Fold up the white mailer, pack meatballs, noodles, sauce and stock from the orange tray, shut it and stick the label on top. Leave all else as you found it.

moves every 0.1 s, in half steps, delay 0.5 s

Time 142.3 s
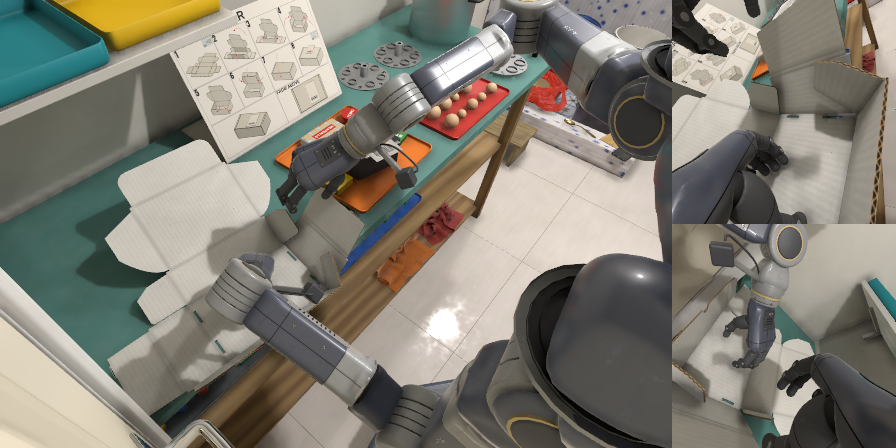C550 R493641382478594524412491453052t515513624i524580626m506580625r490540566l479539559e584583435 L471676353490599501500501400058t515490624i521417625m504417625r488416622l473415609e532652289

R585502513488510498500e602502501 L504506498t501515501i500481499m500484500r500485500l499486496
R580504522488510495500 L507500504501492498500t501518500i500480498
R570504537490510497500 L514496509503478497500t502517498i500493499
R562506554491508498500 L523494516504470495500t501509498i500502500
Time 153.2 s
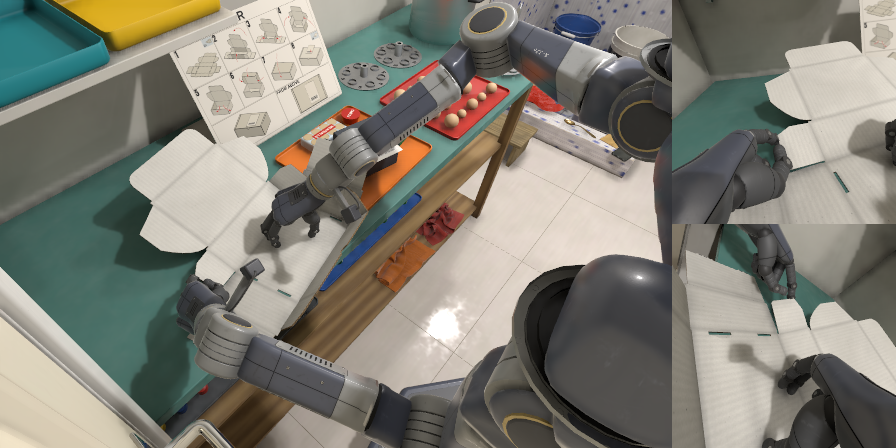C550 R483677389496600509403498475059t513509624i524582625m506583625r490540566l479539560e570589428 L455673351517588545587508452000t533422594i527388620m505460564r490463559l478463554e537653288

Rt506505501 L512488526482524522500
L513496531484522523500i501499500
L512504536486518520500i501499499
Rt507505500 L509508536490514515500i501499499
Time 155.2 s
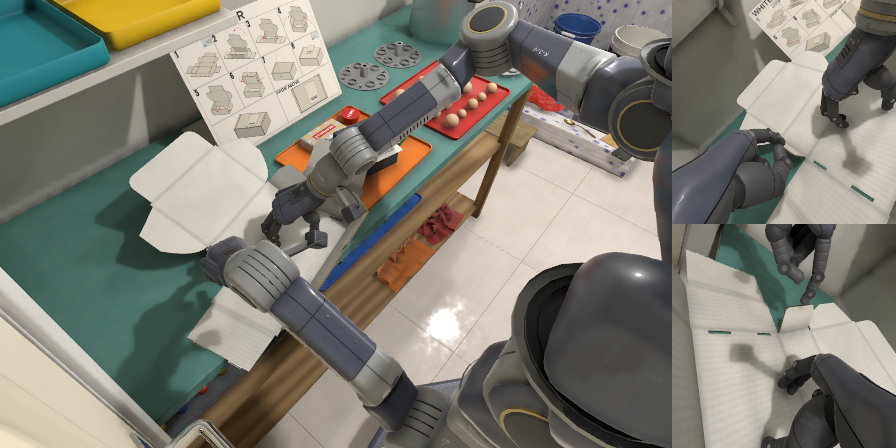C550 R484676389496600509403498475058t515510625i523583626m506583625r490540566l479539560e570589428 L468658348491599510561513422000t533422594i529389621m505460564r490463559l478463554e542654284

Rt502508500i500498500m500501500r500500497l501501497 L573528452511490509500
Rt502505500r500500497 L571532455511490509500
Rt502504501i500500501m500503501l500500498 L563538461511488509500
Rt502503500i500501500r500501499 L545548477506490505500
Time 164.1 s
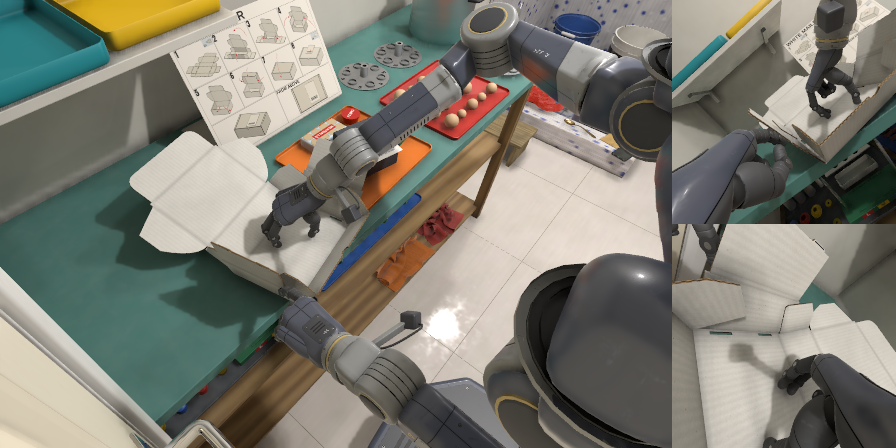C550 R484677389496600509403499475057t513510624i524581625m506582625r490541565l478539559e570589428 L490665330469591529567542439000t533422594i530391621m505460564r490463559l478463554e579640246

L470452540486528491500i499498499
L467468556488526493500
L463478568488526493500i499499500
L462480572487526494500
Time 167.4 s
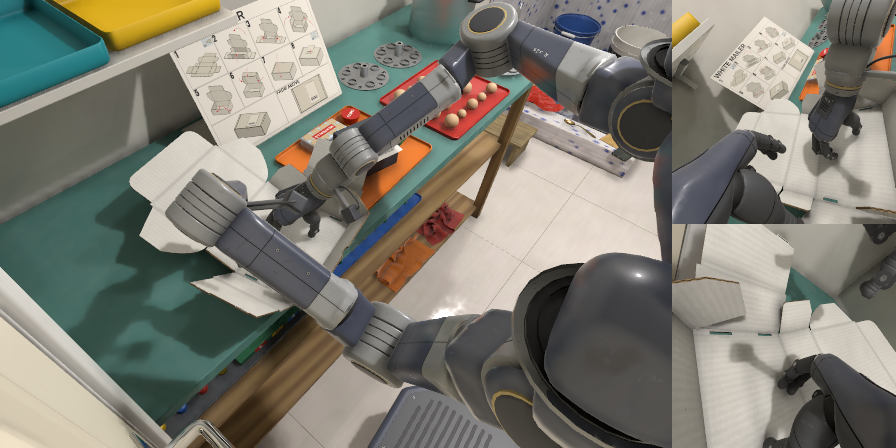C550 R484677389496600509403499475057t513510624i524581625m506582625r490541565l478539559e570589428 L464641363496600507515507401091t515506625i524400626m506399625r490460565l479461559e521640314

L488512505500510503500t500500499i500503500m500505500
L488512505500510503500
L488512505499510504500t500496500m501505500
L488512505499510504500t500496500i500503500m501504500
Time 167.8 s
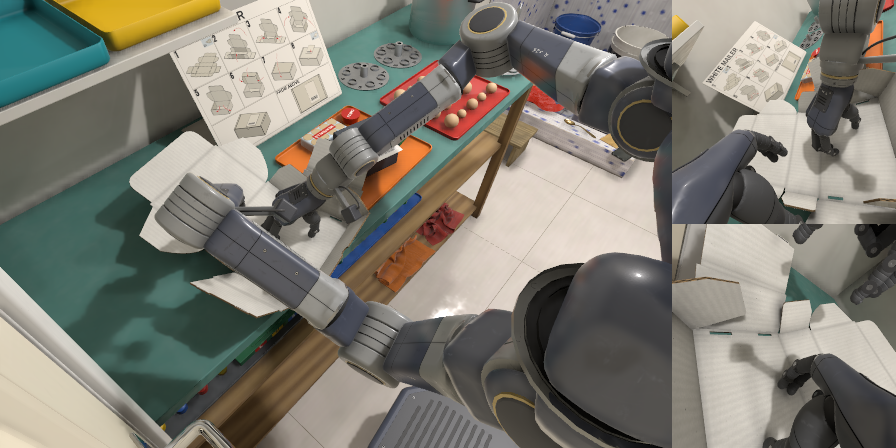C550 R484677389496600509403499475057t513510624i524581625m506582625r490541565l478539559e570589428 L461643363494600507507507401080t515500626i524405626m506404625r490459565l479461559e519639313

L488512505499510504500t500496500i500503500m500505500
L488512505499510504500t500496500i500503500
L488510505500510503500t500496500i500504500m500505500
L488510505502510504500t500496500
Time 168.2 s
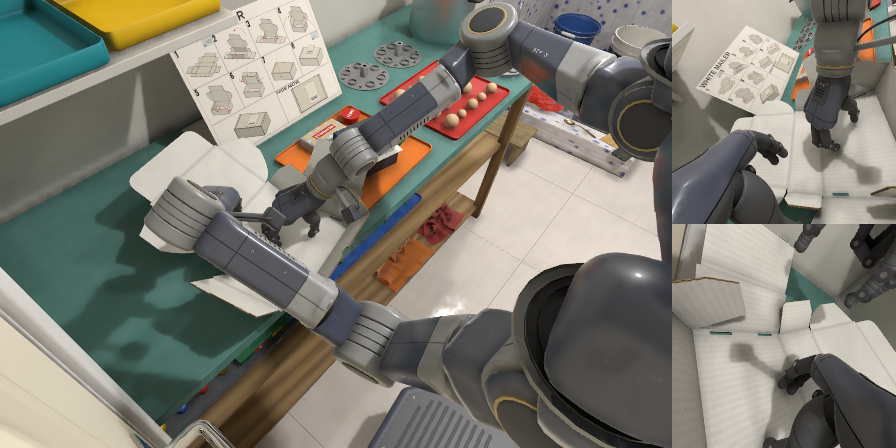C550 R484677389496600509403499475057t513510624i524581625m506582625r490541565l478539559e570589428 L458646365492599507499507400078t515501625i524407626m506409625r490459566l479461559e517638313

L488512505501510506500t500496500i500504500m500505500
L487512503499508504500t500496500i500504500m500503500
L486512504500508503500t500496500i500504500m500505500
L488512505500510503500t500496500i500504500m500503500
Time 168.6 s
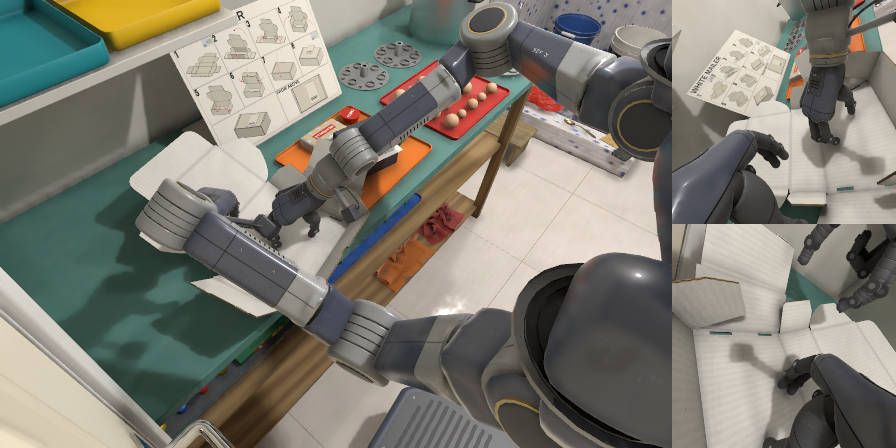C550 R484677389496600509403499475057t513510624i524581625m506582625r490541565l478539559e570589428 L455648366489599507491506401069t515496625i524411626m506414625r490459566l479461559e515637313

L491512505499510504500t500496500i500504500m500505500
L489516504499508504500t500496500i500504500m500503500
L489520504499506502500t500496500i500505500m500505500
L492524504t500496500i500505500m500503500
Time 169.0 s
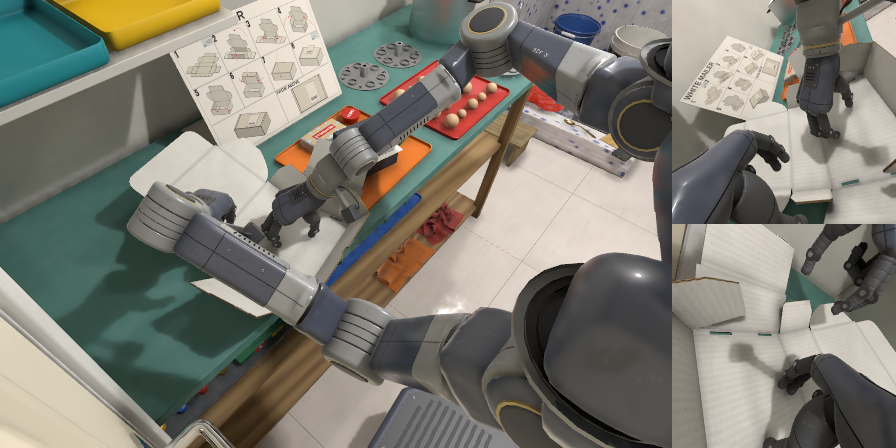C550 R484677389496600509403499475057t513510624i524581625m506582625r490541565l478539559e570589428 L452651367486599508484505401059t515491625i524416626m506419625r490459566l479461559e513636313

L495528503t500496500i500506500m500505500
L497532503t500496500i500506500m500503500
L496532502t500495500i500506500m500505500
L496532502t500495500i500505500m500503500
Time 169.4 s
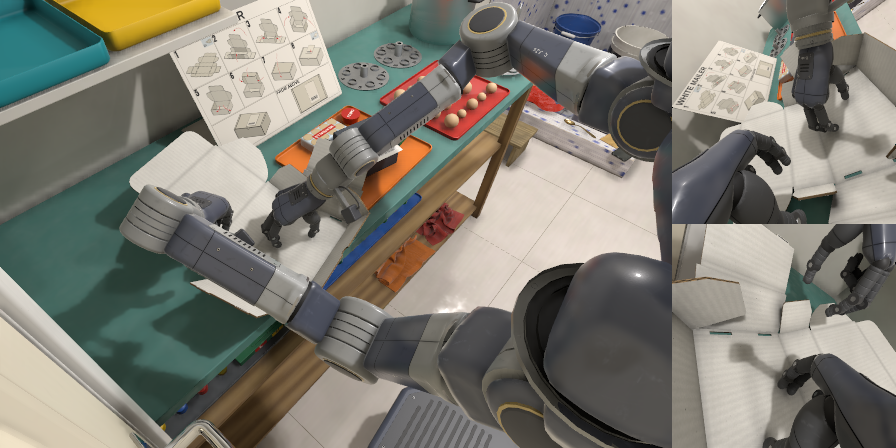C550 R484677389496600509403499475057t513510624i524581625m506582625r490541565l478539559e570589428 L450654368484598508477504403049t515486625i524421626m506424625r490459566l479461559e511635313

L496524502t500495500
L499512502t500498500
L500502500t500494499i500503499m500503499r500500499l500499499
Lt500497500i500500499m500501500l500499500
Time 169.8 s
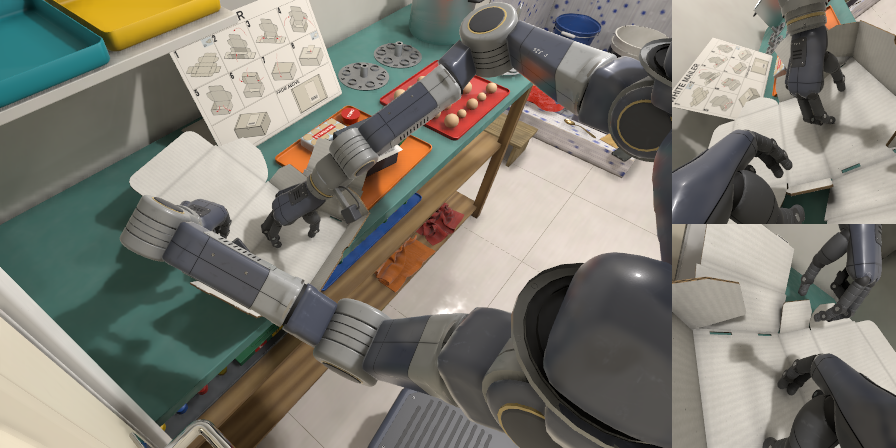C550 R484677389496600509403499475057t513510624i524581625m506582625r490541565l478539559e570589428 L448661369485599508476504403038t515481625i524428626m506429625r490459566l479461559e512636312

Lt500495500i500505500m500505500l500500501
Lt500496500i500503500
Lt500495500i500504500m500505500
Lt500496500i500505500m500505500
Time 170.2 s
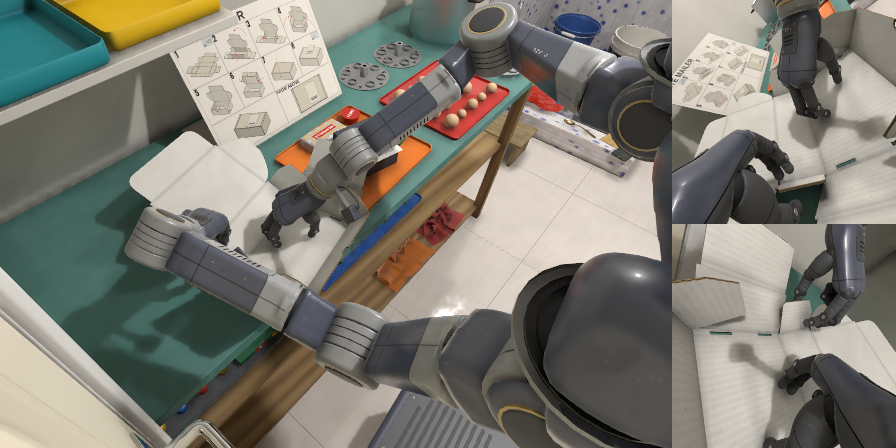C550 R484677389496600509403499475057t513510624i524581625m506582625r490541565l478539559e570589428 L448665369485599508476504403029t515477625i524432626m506432625r490459566l479461559e512637311

Lt500496500m500505500r500500501
Lt500496500i500505500m500505500
Lt500496500i500505500m500505500
Lt500501500i500505500m500500499
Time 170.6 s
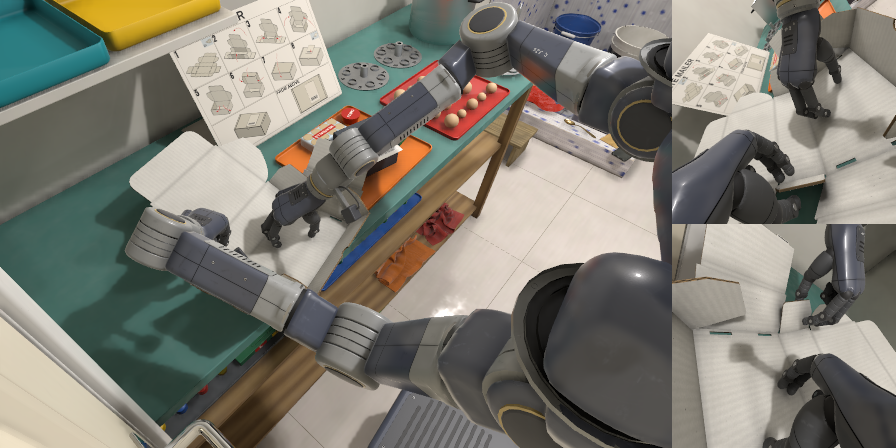C550 R484677389496600509403499475057t513510624i524581625m506582625r490541565l478539559e570589428 L448665369485598508476504403019t515471624i524437625m506437625r490459566l478461560e512637311

Li500505500m500500499
Lt500499500i500504500m500502499
Lt500490497i499503498m500506498r500500499l501500499
Lt501482494i498505497m499510496r500500497l501500497
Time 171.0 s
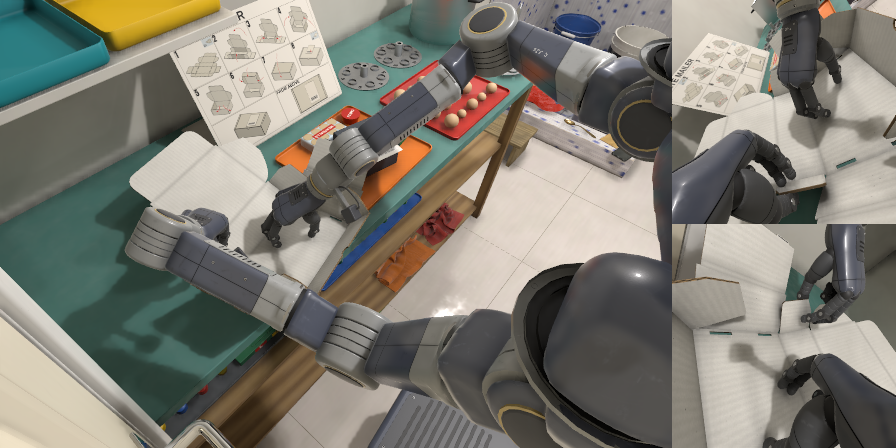C550 R484677389496600509403499475057t513510624i524581625m506582625r490541565l478539559e570589428 L448665369484598508476504403010t515466625i524442625m506442626r490460566l478461560e512636311

Lt502477491i498508496m499513494
Lt502482493m499514493r500500497l501500497
Li498509496m499515493r500500497l501499497
Lr500500497
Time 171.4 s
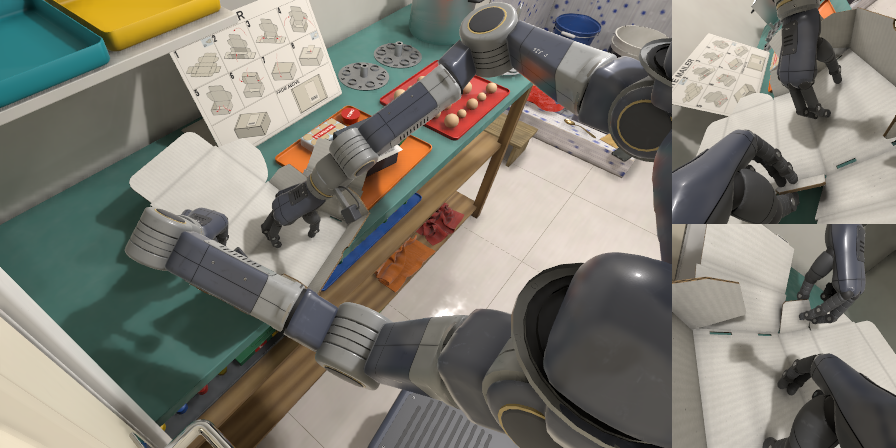C550 R484677389496600509403499475057t513510624i524581625m506582625r490541565l478539559e570589428 L448665369485598508476504403007t515467625i524448626m507442626r490460566l478461560e512637311

Lr500500497l500500498
Li498508496r500500497l500500498
hold
L505500497500500503500t503480491i498510495m497516491r500499497l500499498
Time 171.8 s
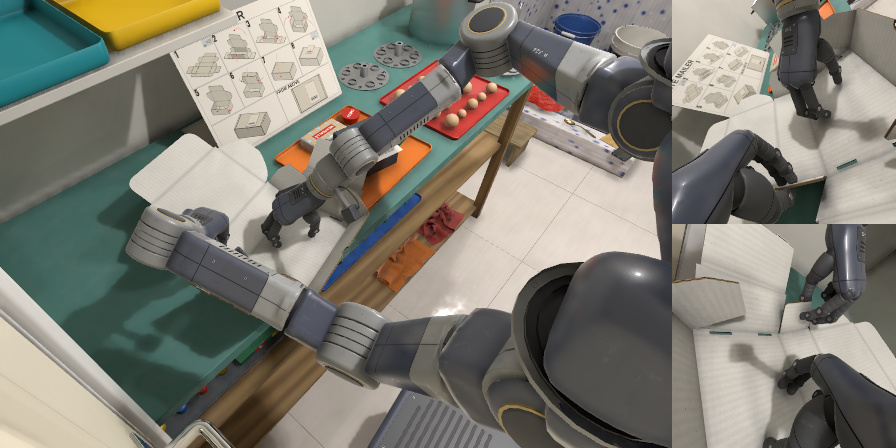C550 R484677389496600509403499475057t513510624i524581625m506582625r490541565l478539559e570589428 L448665369485598508476504403000t515460623i524448624m507442626r490460563l479461556e512636311

L517496498502500504500t503479491m497517491
L525492498501498506500t505479491
L527492499502498507500i497508497r499499499l500499499
L528494497505498507500
L531498494503498505500r499499499l500499499e535520492
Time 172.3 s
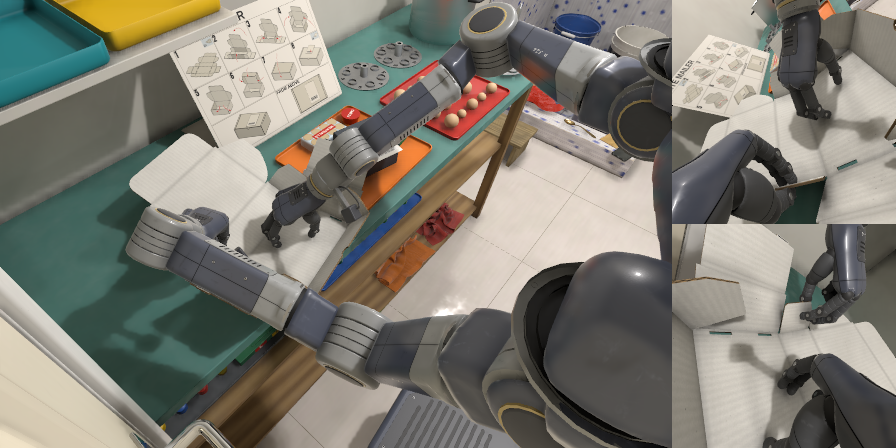C550 R484677389496600509403499475057t513510624i524581625m506582625r490541565l478539559e570589428 L448665369484598509476505403000t515461623i523448624m507442626r491460559l479460553e513637311

L532502493502498507500
L532506490502500507500
L531510487502500507500i499509495r500499500
L530514486503500505500
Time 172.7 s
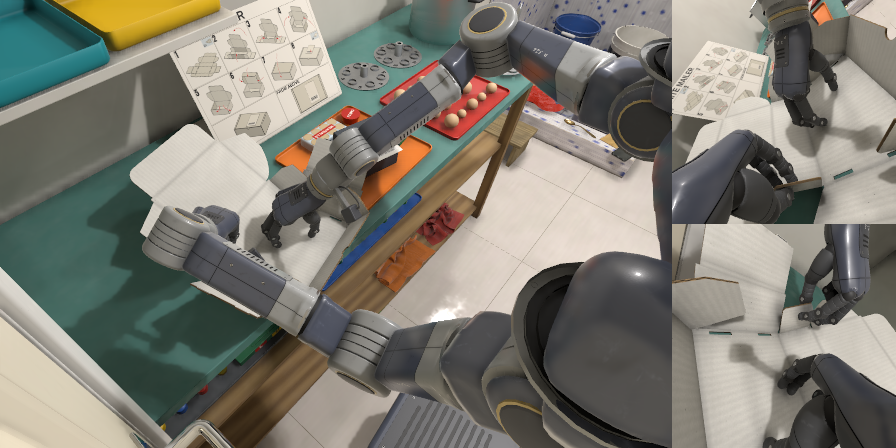C550 R484677389496600509403499475057t513510624i524581625m506582625r490541565l478539559e570589428 L453663370480597511475506403000t512460623i523450624m500444625r490458557l478459551e519641309

L527518486503500505500
L523520488503498505500
L520522488502498504500
L519524487500500503500
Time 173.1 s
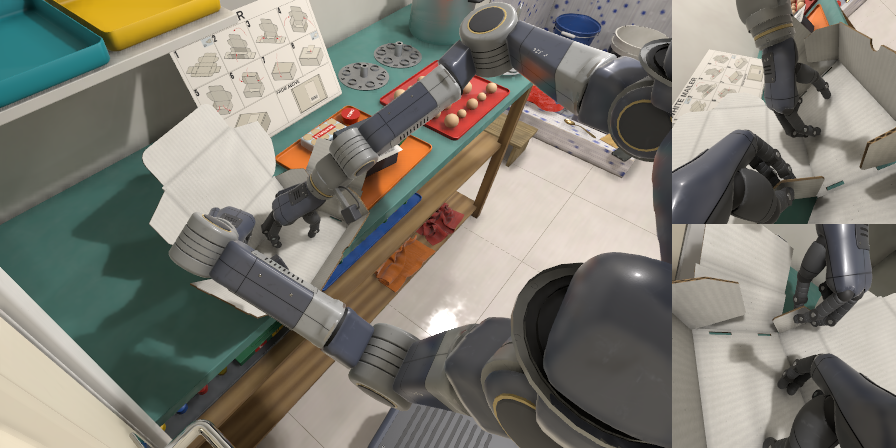C550 R484677389496600509403499475057t513510624i524581625m506582625r490541565l478539559e570589428 L460663368473595514475507403000t512461623i522450624m501446624r490458556l478458551e526646305

L515522489502500501500
L508518494
hold
Lt507478490i497510495
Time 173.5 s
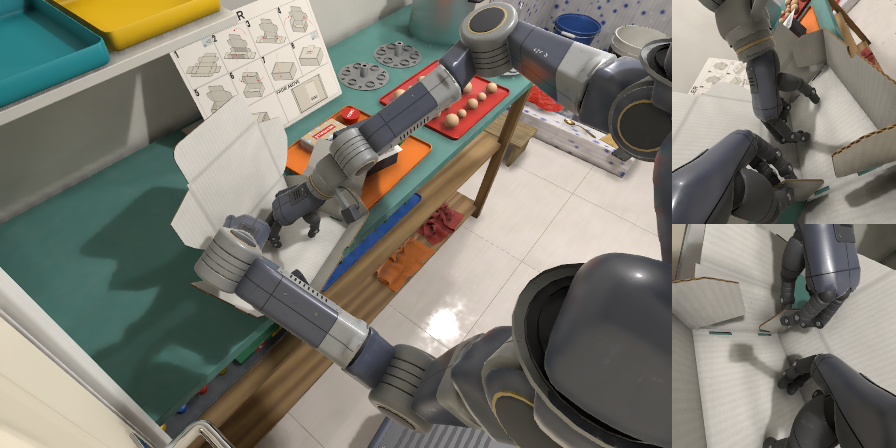C550 R484677389496600509403499475057t513510624i524581625m506582625r490541565l478539559e570589428 L465665366468593517475509404000t512461623i523450623m501446623r490457556l478458551e533650300

hold
L503512497
L505514494
L506516492
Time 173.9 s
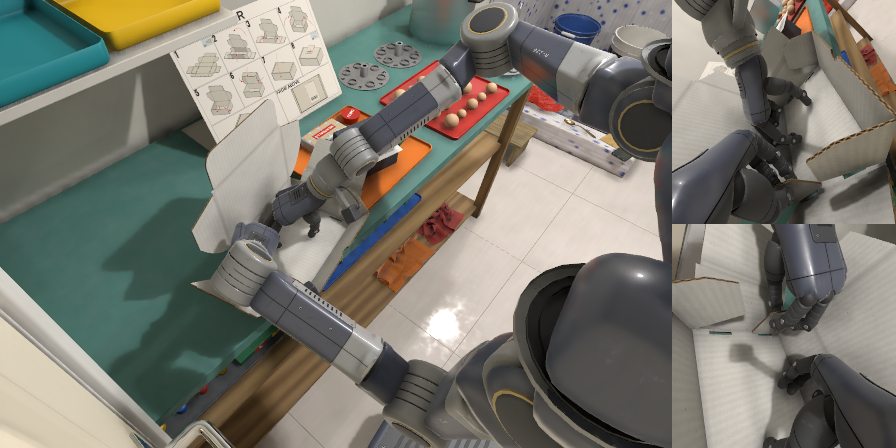C550 R484677389496600509403499475057t513510624i524582625m506582625r490541565l478539559e570589428 L467667365465592519474510404000t512461623i523450623m501446623r490457556l478458551e535651297

L505514494
hold
hold
R505502504t502501500m500501500r500500501
R506486505500498503500t502500500i500502500e508486506
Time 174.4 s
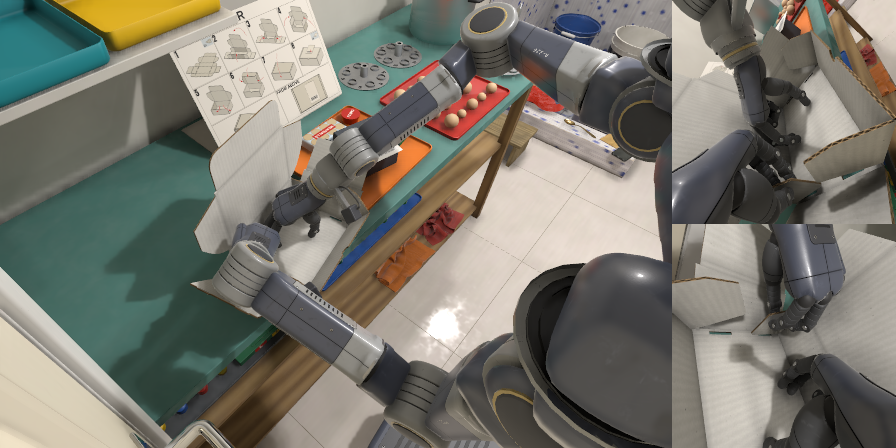C550 R484677389496600509403499475057t513510624i524582625m506582625r490541565l478539559e570589428 L467668365465592518474510404000t512461623i522450623m501446623r490457556l478458551e536651296

R509468508499494504500t501498500i500502500m500502500
R516458508502490504500t501500500i500500501m500499500l501500501
R525458510503484505500m500499500
R529460516503478505500t500503500i500496500m500496500
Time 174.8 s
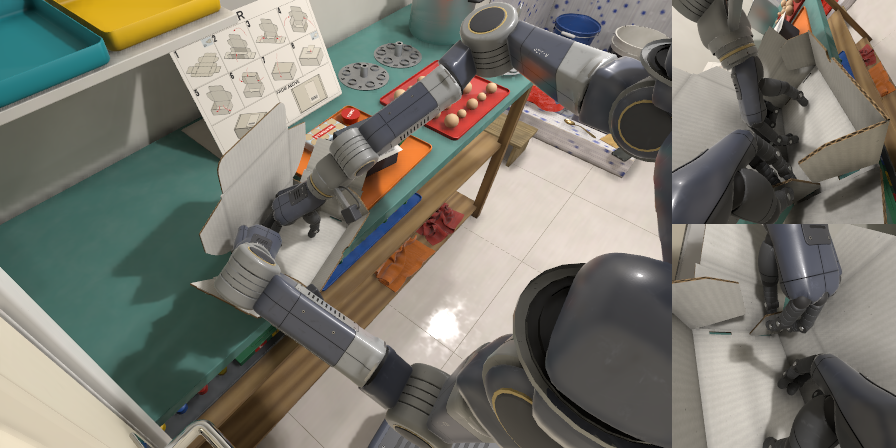C550 R484676389497600509403499475056t514512624i524582625m506582625r490541565l478539559e570589428 L468668365466592518474510404000t512461623i522450623m501446623r490457556l478458551e536651296

R532460518505476504500t500506500i499497500m500498500
R532462518505476504500t500503500i500498500m500497500e532454511 Li498511495m504514493
R533462517505478504500t500503500i500498500
R533464517505478504500t500509499i500494499m500494499r500500498l500500498 Li497512494
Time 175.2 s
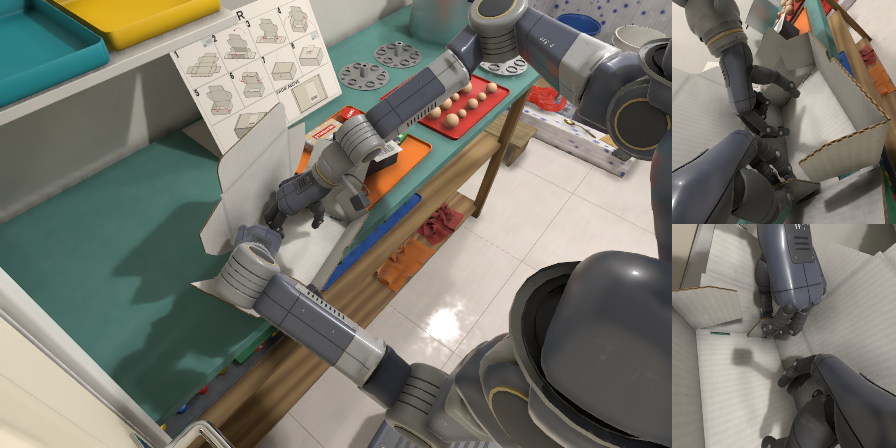C550 R487669392493599510406496467057t515511624i524583626m506583625r490541566l479539560e575582431 L468668365466592518474510404000t512460623i522450623m501446623r490457556l478458551e536651296

R534472518503478503500t500500501i500498500m500499500r500499500l499500500
R538482521503478503500t500506500i500496500m500497500r499500500l500500499 Lt507478490m503513494
R539490522505478504500t500501500r500500501l500500501
R539498522505480504500t500504499e553532508 Li499511495m500510495
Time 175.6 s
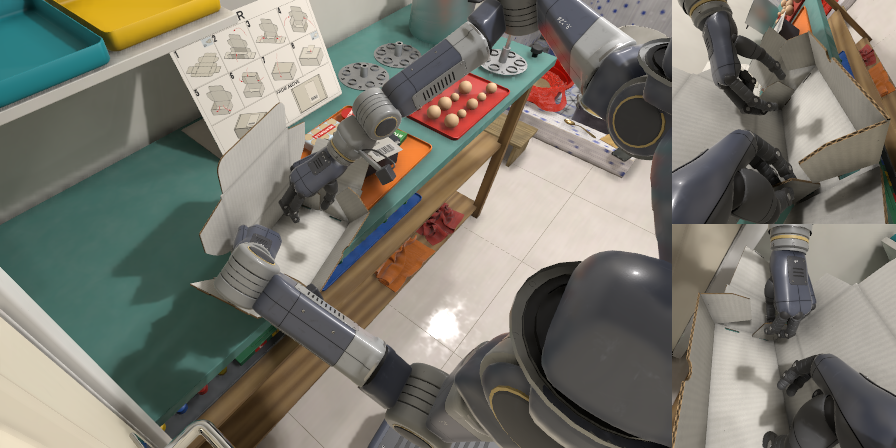C550 R494660396487599511413494451050t515515624i524580626m506579625r490541566l479539560e583572434 L468668365466592518475510404000t512461623i523450624m502447623r490457556l478458551e536651296

R538500521503482503500t501510498i499494499m500495499r500500498l500500499 L503508497t508478490m497505498
R538500521503482503500t500503500i500495500m500496500r500500501l501500500 Lm497506497
R533504520503482503500t500502501i500496500m500496501r500500501 Li498512494m499509495
R527510517503486503500t499499501i500498500m500497501l500500501
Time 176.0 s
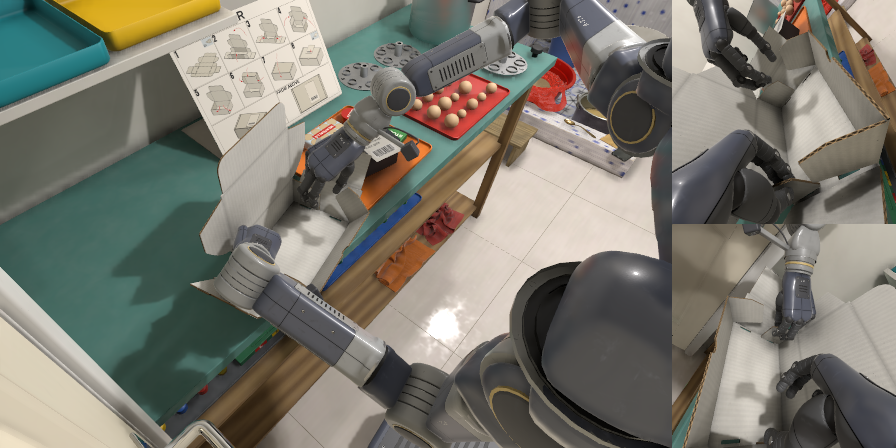C550 R502655401483598511423494437039t515521624i524575625m506575625r490540565l479539559e597579438 L468668365466592518475510404000t512460623i521450623m509447623r490457556l478458551e536651296

R511520512t500502500m500499500
R499528504501498498500t500510497i500494499m500495498r500500498l500501498e491518498 Lt510478491i500511495
R493532502t500502499i500499500m500498499r499500500l501500500e486514499
R493534502t500506499i500498500m500496499r500500499l500500499e487520497
